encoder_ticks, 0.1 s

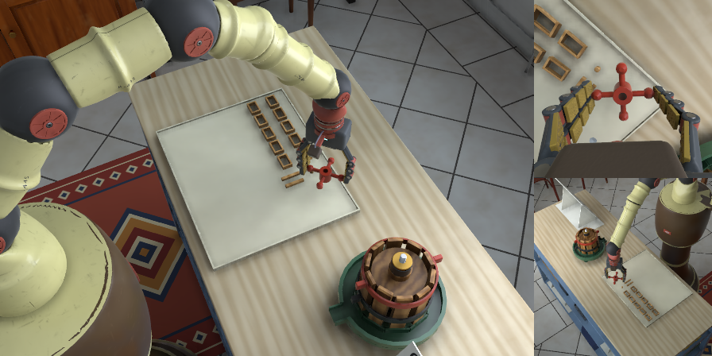R joints 5 45 30 67 0 38 -33, 702 -66 73, 0 0 -100, 47 -88 0, 94. Torso joints 385. Base. Camera 127 -645 1163, 34 48 -81, 78 -62 -5
2106,2558,2389,2813,2043,2478,1672,94,385,0,0,2048

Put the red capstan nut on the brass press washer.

2154,2506,2387,2847,2040,2503,1456,83,385,0,0,2048
